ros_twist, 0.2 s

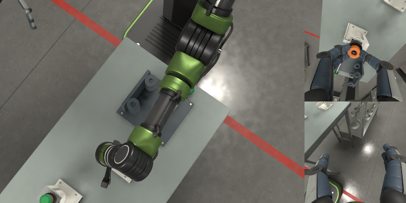R 547 -338 141, 70 36 -61, 47 -88 2, 126, tips 0 -75 146, 12 74 147, -12 74 147. L 698 239 193, -2 5 -100, 30 -95 -5, 19, tips 0 17 144, 12 -19 146, -12 -19 146. Base. Camera 690 358 1309, -17 -12 -98, -59 81 0

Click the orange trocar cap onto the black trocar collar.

right_twist: {linear: {x: 0.000, y: 0.000, z: 0.000}, angular: {x: 0.00, y: 0.00, z: 0.00}}
right_gripper: {position: 0.126}
right_thumb: {thumb_x: 0.000, thumb_y: 0.000, thumb_z: 0.000}
right_index: {index_x: 0.000, index_y: 0.000, index_z: 0.000}
right_middle: {middle_x: 0.000, middle_y: 0.000, middle_z: 0.000}
left_twist: {linear: {x: -0.004, y: 0.001, z: -0.036}, angular: {x: 0.00, y: 0.00, z: 0.00}}
left_gripper: {position: 0.004}
left_thumb: {thumb_x: 0.000, thumb_y: 0.000, thumb_z: 0.000}
left_index: {index_x: 0.000, index_y: 0.000, index_z: 0.000}
left_middle: {middle_x: 0.000, middle_y: 0.000, middle_z: 0.000}
cmd_vel: {linear: {x: 0.000, y: 0.000}, angular: {z: 0.00}}
